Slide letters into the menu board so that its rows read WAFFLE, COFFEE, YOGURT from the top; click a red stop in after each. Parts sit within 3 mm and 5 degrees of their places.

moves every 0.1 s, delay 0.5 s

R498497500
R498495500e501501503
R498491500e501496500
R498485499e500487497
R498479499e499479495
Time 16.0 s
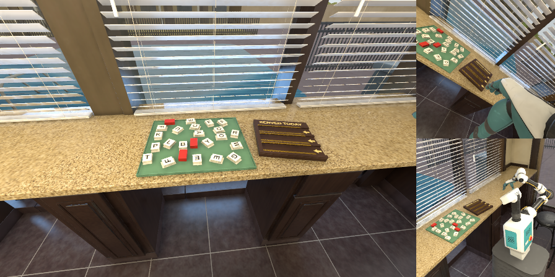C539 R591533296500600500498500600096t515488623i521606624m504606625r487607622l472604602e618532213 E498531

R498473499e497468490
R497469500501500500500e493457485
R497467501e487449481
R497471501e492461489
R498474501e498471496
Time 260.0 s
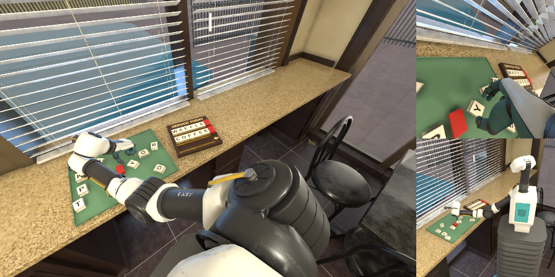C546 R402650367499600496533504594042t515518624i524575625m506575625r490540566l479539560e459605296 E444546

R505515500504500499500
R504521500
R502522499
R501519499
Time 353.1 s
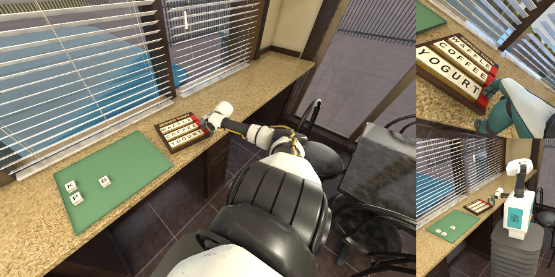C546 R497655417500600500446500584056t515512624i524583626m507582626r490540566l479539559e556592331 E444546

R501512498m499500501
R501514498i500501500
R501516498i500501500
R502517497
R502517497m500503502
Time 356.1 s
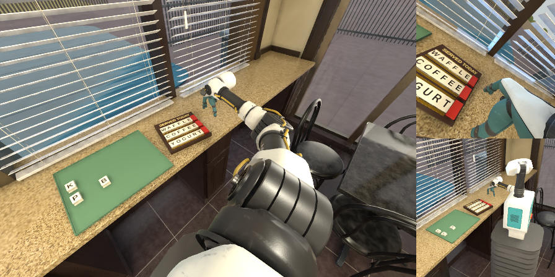C546 R500631432502600496446505584084t515497624i524595627m506597625r490540566l479539559e546585340 E444546

Ri501504498
Ri500504498
Ri500504498
Ri500504498
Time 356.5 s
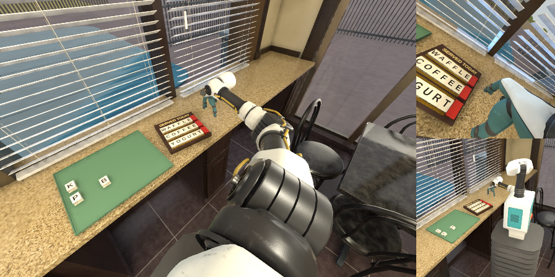C546 R500631432502600496446505584085t515497624i523595627m506597625r490540566l479539559e545585340 E444546

Ri500504498
Ri500504498
Ri501504498
Ri501504498
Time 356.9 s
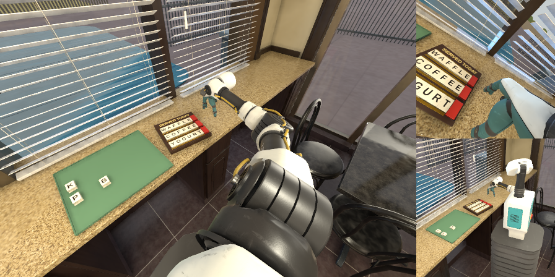C546 R500631432502600496446505584085t515497624i524595627m506597625r490540566l479539559e546585340 E444546

Ri501505498
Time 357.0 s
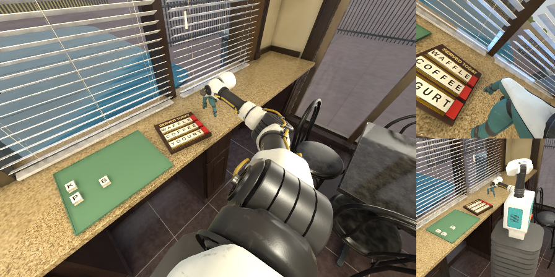C546 R500631432502600496446505584085t515497624i523595627m506597625r490540566l479539559e546585340 E444546

Ri500505498
Ri500505498
Ri500504498
Ri500504498
Ri500504498
Ri501504498
Ri501504498
Ri501504498
Ri500504498
Ri500504498
Ri500504498
Ri500505498
Ri500505498
Ri501505498
Ri501504498
Ri501504498
Ri500504498
Ri500504498
Ri500504498
Ri500504498
Ri500504498
Ri501504498
Ri501504498
Ri501505498
Ri500505498
Ri500505498
Ri500504498
Ri500504498
Ri500504498
Ri501504498
Ri501504498
Ri501504498
Ri500504498
Ri500504498
Ri500504498
Ri500505498
Ri500505498
Ri501505498
Ri501504498
Ri501504498
Ri500504498
Ri500504498
Ri500504498
Ri500504498
Ri500504498
Ri501504498
Ri501505498
Ri501505498
Ri500505498
Ri500504498
Ri500504498
Ri500504498
Ri500504498
Ri501504498
Ri501504498
Ri501504498
Ri500504498
Ri500504498
Ri500505498
Ri500505498
Ri501505498
Ri501504498
Ri501504498
Ri500504498
Ri500504498
Ri500504498
Ri500504498
Ri500504498
Ri500504498
Ri501505498
Ri501505498
Ri501505498
Ri500504498
Ri500504498
Ri500504498
Ri500504498
Ri501504498
Ri501504498
Ri501504498
Ri500504498
Ri500504498
Ri500505498
Ri500505498
Ri500505498
Ri501504498
Ri501504498
Ri501504498
Ri500504498
Ri500504498
Ri500504498
Ri500504498
Ri500504498
Ri501504498
Ri501505498
Ri501505498
Ri500505498
Ri500504498
Ri500504498
Ri500504498
Ri500504498
Ri501504498
Ri501504498
Ri501504498
Ri500504498
Ri500504498
Ri500505498
Ri500505498
Ri500505498
Ri501504498
Ri501504498
Ri501504498
Ri500504498
Ri500504498
Ri500504498
Ri500504498
Ri500504498
Ri501505498
Ri501505498
Ri501505498
Ri500504498
Ri500504498
Ri500504498
Ri500504498
Ri500504498
Ri501504498
Ri501504498
Ri501504498
Ri500504498
Ri500505498
Ri500505498
Ri500505498
Ri500504498
Ri501504498
Ri501504498
Ri501504498
Ri500504498
Ri500504498
Ri500504498
Ri500504498
done
